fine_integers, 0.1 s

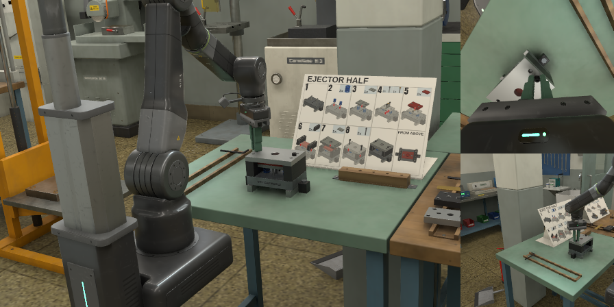R 460 -34 122, 0 0 -100, 59 81 0, 12. Base. Camera -932 -913 652, 78 54 -31, 55 -83 -8
46003,-3438,12241,-9758,-29847,61,1190,0,0,0

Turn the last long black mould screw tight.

45960,-3447,12196,-16448,-26730,62,0,8,14,4
